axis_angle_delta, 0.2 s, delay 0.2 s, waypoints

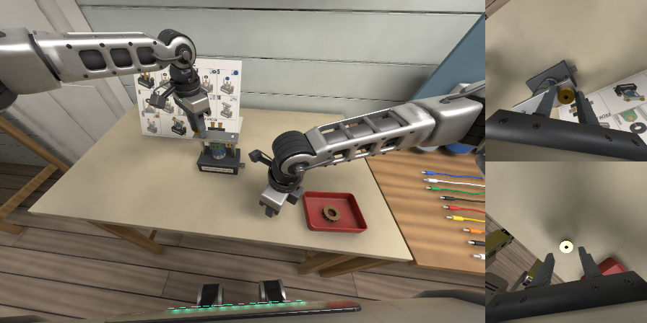R 305 -99 59, 0 0 -100, 80 -60 0, 46. L 512 113 158, 0 0 -100, 78 63 0, 38. Base. Head -3 50. Camera 117 -4 474, 64 -3 -77, -5 -100 0

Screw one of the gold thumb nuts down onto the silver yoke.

right position: 0.0 0.0 0.1
left position: 0.0 -0.1 0.0; rotation: 0.00 0.00 1.00 55.6
base: -0.1 0.0 0.0
head: 0.2 0.0
